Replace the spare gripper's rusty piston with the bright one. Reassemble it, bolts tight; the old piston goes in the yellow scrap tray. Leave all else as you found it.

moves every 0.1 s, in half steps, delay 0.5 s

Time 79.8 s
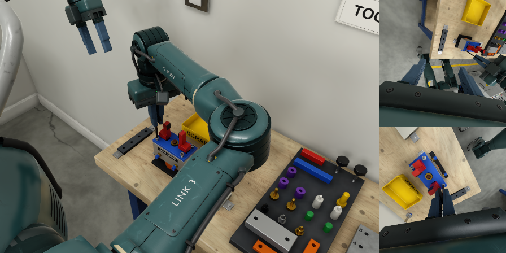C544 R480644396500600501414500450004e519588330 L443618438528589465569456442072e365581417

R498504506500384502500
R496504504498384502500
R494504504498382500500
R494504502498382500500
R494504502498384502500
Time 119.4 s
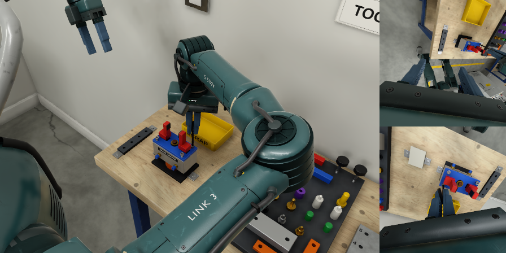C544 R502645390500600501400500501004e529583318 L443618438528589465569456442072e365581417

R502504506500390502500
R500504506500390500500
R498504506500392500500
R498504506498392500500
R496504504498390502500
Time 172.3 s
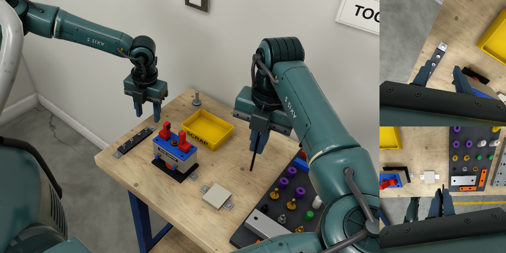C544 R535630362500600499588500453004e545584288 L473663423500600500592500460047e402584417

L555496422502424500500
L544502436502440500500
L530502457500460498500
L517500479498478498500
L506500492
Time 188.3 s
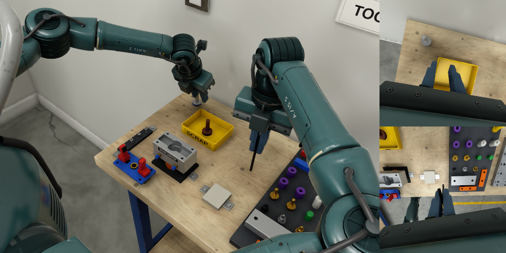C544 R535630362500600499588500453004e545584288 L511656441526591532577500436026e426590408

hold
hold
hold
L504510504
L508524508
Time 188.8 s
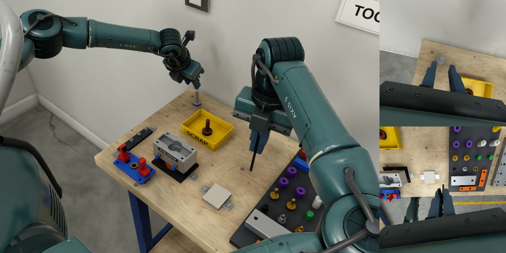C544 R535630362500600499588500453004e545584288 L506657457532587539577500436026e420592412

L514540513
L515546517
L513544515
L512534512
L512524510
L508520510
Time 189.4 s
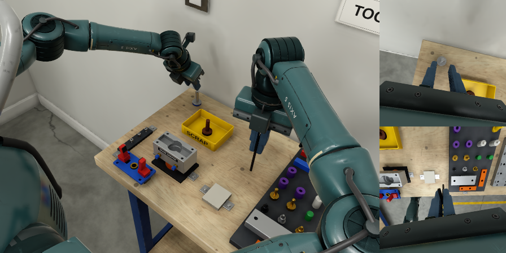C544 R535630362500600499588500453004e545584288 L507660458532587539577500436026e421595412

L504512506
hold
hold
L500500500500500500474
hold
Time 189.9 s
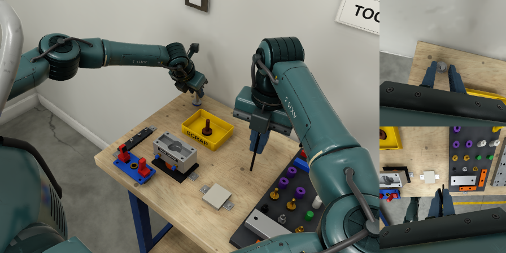C544 R535630362500600499588500453004e545584288 L511671462532587539577500436026e428605407

hold
hold
hold
hold
hold
hold
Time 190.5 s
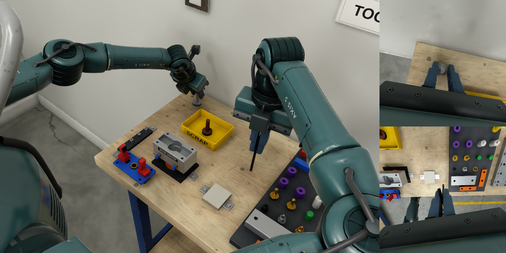C544 R535630362500600499588500453004e545584288 L511672462532587539577500436017e429607406

L500484500
L500464500
L500434500
L500412494
L493406476
L486418449
L479450423
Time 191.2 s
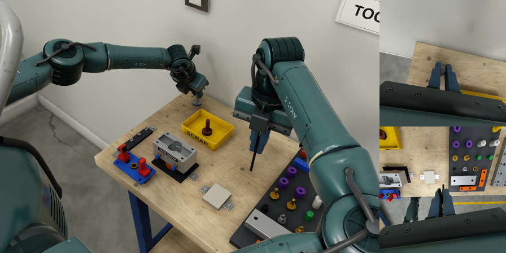C544 R535630362500600499588500453004e545584288 L511671462532587539577500436010e429606406

L476480401e456442510
L474496393498500500500e464446503
L472500391
L472502391
L474502391
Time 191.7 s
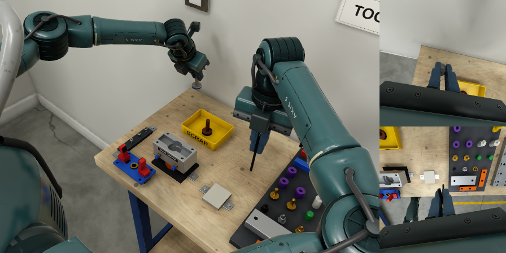C544 R535630362500600499588500453004e545584288 L510649456532586539577500436010e422590410

L474500391
L474500391
L476500397
L477504407e519476481
L484510435
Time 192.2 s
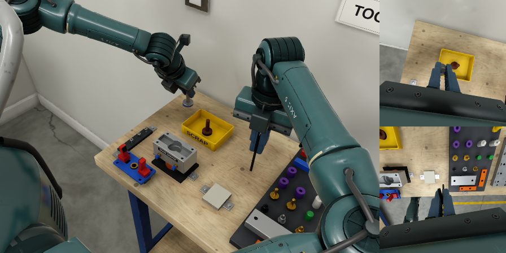C544 R535630362500600499588500453004e545584288 L503647431532586539577500436010e413577411

L491516464
L497512484
hold
hold
L502512502
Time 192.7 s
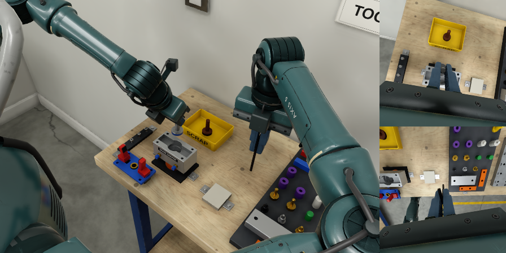C544 R535630362500600499588500453004e545584288 L495647399532587538577500436010e415569407

L502524504
L500534502
L500538500
L500536500
L500530500
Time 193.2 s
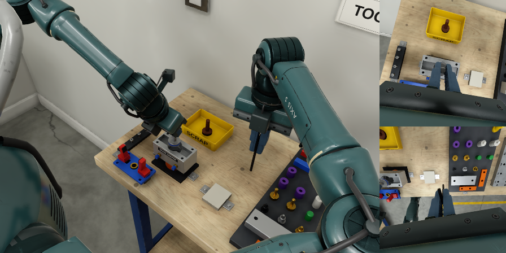C544 R535630362500600499588500453004e545584288 L494649394532587538577500436010e417569406

L500524500
L500520500
L500510500
hold
hold
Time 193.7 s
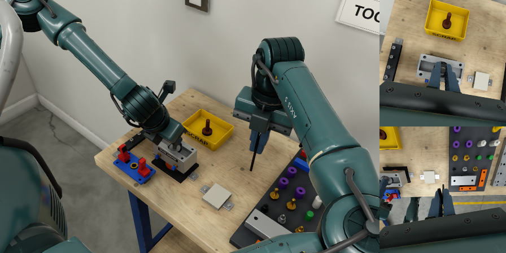C544 R535630362500600499588500453004e545584288 L494658395532587538577500436010e420574407

L498510500
L498516500
L498520500
L498526500
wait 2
L498518500
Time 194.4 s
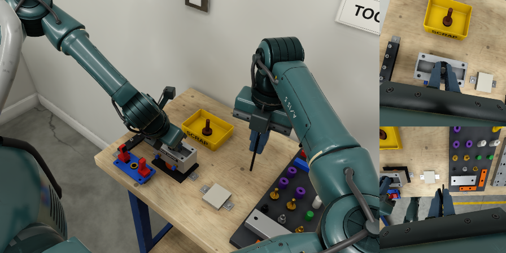C544 R535630362500600499588500453004e545584288 L494661395532587538577500436010e421577407

L498512500
L498504500
L498498500
hold
L500498500
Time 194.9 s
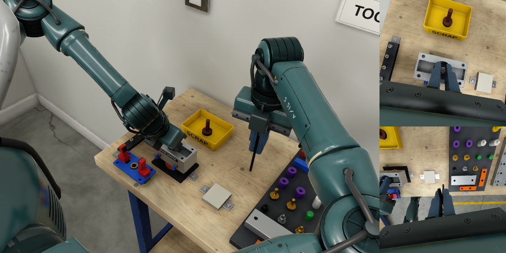C544 R535630362500600499588500453004e545584288 L494661395533586539577500436010e421577408

hold
hold
hold
L500502500500500500516
hold
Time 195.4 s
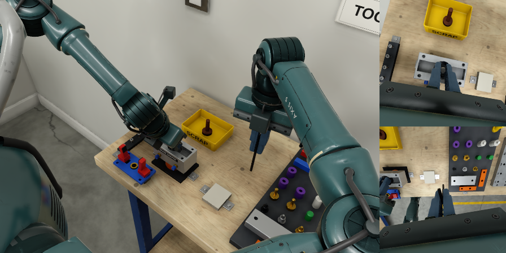C544 R535630362500600499588500453004e545584288 L494661395532587538577500436010e420577408

hold
hold
hold
hold
L500498498
L496486494
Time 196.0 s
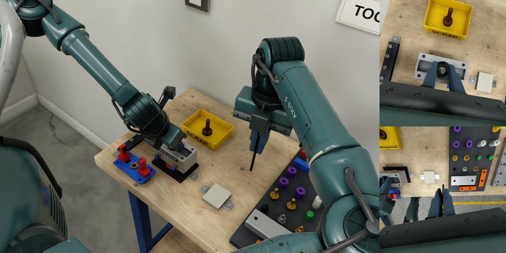C544 R535630362500600499588500453004e545584288 L494661395532587538577500436024e420577408

L490472490500498500500
L478458487498490502500
L467452483494478504540
L454466486486450507540e494474490
L446484490478426511540e500486492
L446494490474418509532e496500502
L444500490474416505500e484506511
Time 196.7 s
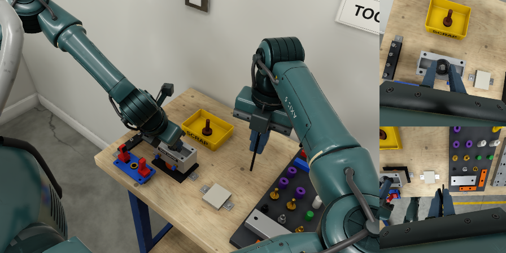C544 R535630362500600499588500453004e545584288 L493658394532587538577500436026e420575407

L446510490472414501500e475512519
L454516488472414495500
L460522489474416491500
L464526489476420487500
L474524491482432487500
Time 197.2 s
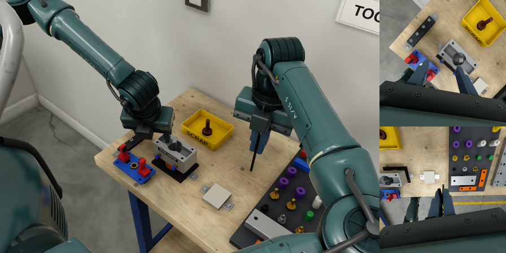C544 R536630362500600499588500453004e545584288 L479651390504595531600499491062e417569406

L484520493488450490500e468508513
L492512496494474494500
hold
hold
hold
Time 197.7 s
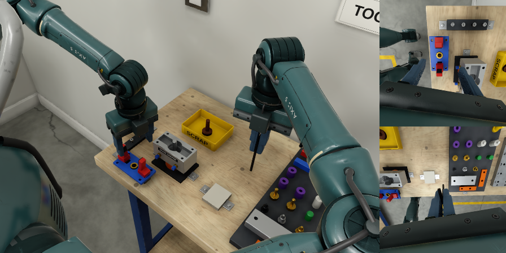C544 R535630362500600499588500453004e545584288 L467656387497600505576499565072e407574413

L500512502
L500526502
L500544502498500500500
L500558502
L498556500
L498544500
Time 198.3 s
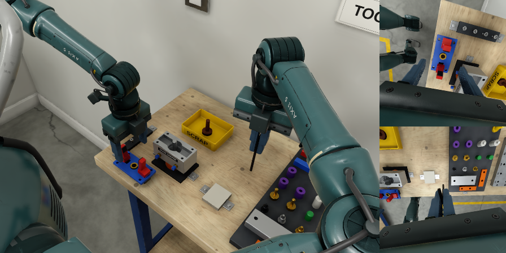C544 R535630362500600499588500453004e545584288 L466658386500600500564500577072e402575415

L500532500
L500524500
L500514500
hold
hold
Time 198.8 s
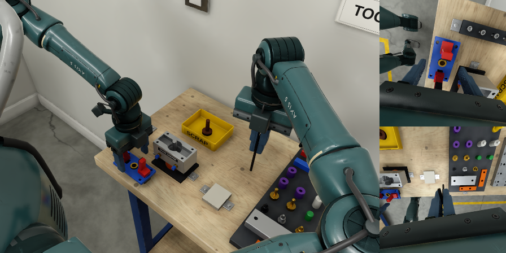C544 R535630362500600499588500453004e545584288 L466670386500600500564500577072e405582416

L500500500500500500460
L500500500500500500460
L500500500500500500460
L500500500500500500460
L500500500500500500490
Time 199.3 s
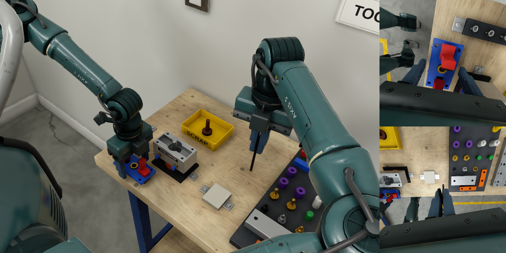C544 R535630362500600499588500453004e545584288 L466676386500600500564500577072e406585416

L500500500500500500490
L500500500500500500490
hold
hold
hold
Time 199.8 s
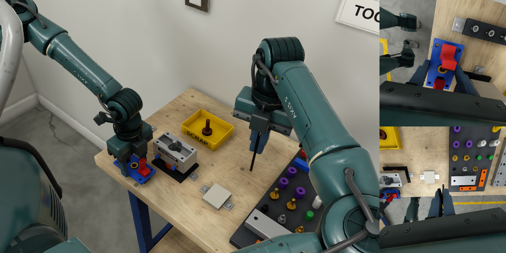C544 R535630362500600499588500453004e545584288 L466676386500600500564500577055e406585416

hold
L500488500e500484496
L500474500e496478496
L502452500
L502432500
L506414498
L512406496
L536424491
L559450486
L555472486
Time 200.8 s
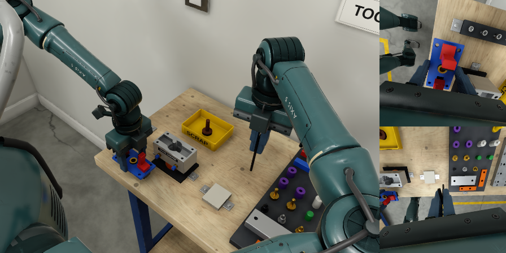C544 R535630362500600499588500453004e545584288 L466671386500600500564500577055e405582416

L536486489
L516494497
hold
hold
hold
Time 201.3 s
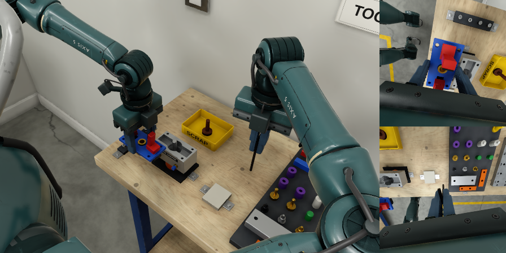C544 R535630362500600499588500453004e545584288 L475650384500600500564500577055e407573412

L512496508
L527496519502500500500
L547496530502500502500e535504485
L559496538502500502500
L555500536504500500500
L541508528
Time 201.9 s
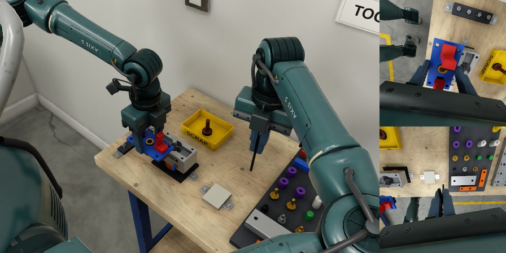C544 R535630362500600499588500453004e545584288 L478649383500600500564500577055e411574411

L521518515
L506526504
L500526500
L498526500
L500522500
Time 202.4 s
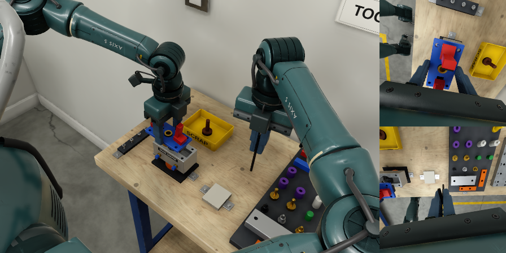C544 R536630362500600499588500453004e545584288 L490649392499600501564500577055e420576408

hold
L500510500
hold
L500510500
L500514500
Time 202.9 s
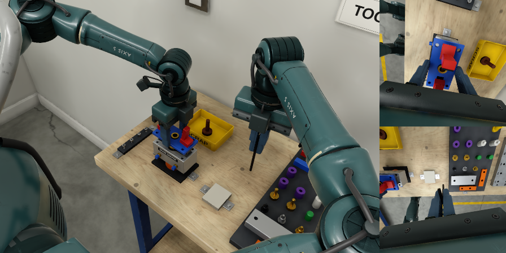C544 R535630362500600499588500453004e545584288 L493654394499600502564499577055e423580407

L500520500
L500518500
hold
hold
L500514500
L500512500
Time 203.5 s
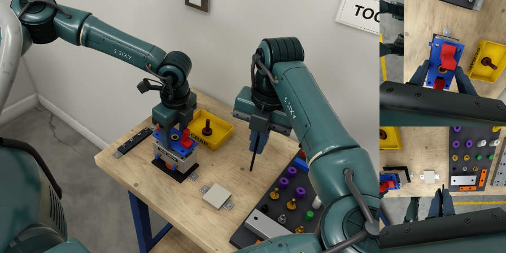C544 R535630362500600499588500453004e545584288 L493656394499600502564499577055e423581407

L498512502
L496512504
L494512502
L494512500
L494512496
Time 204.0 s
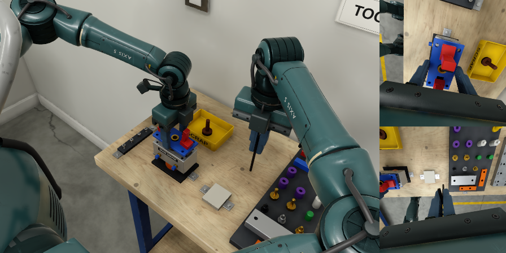C544 R535630362500600499588500453004e545584288 L493656394499600502564499577055e423581407

L496512494
L500510494
L502510494
L504510496
L506510498
L506510502
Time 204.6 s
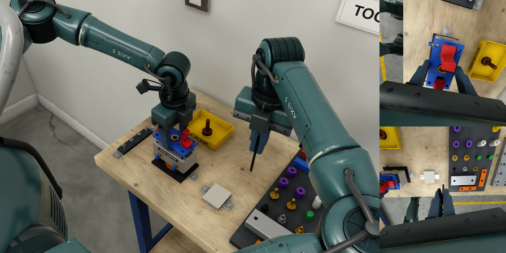C544 R535630362500600499588500453004e545584288 L493656393500600503564498577055e422580408

L504510504
L502510506
L500510508
L496510508
L494510506
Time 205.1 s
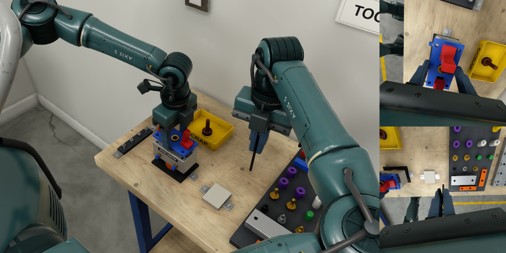C544 R535630362500600499588499453004e545584288 L493656393499600502564499577055e424581407

L496512504
L498512500
L498514500
L500516500
hold
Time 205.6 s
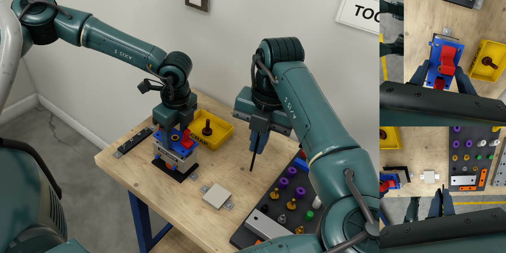C544 R535630362500600499588500453004e545584288 L493656393499600501565499576055e423581408

hold
hold
L498514502
L498514502498500500500
L494514500
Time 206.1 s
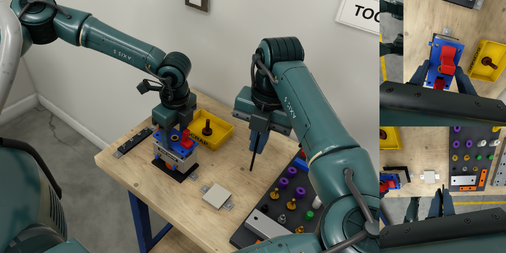C544 R535630362500600499588500453004e545584288 L493656393500600502564499576055e423581408

L492514498
L494514496
L498514494
L500514496
L504514496
L504514500
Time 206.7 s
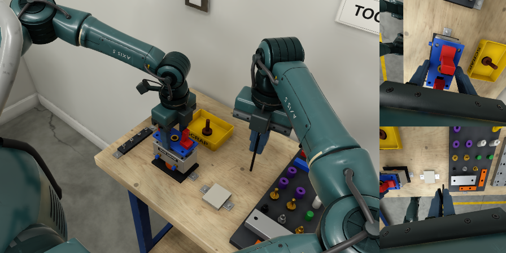C544 R535630362500600499588500453004e545584288 L493656393501600502564498576055e422581408

L504514502
L504514506
L502514508
L498514508
L496514508
